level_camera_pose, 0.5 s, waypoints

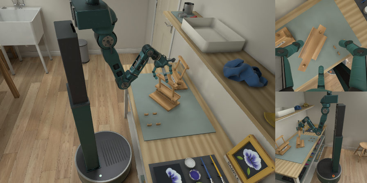R 237 756 1029, 36 92 -18, -76 18 -62, 110, tips 0 -63 153, 55 32 152, -55 32 152. Base. Camera 1035, 4 66 75, 100 -6 0
R559689507536592482424518438110t500500500i500500500m500500500 B500500500

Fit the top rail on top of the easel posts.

R560680471527592470406518470111t500501500
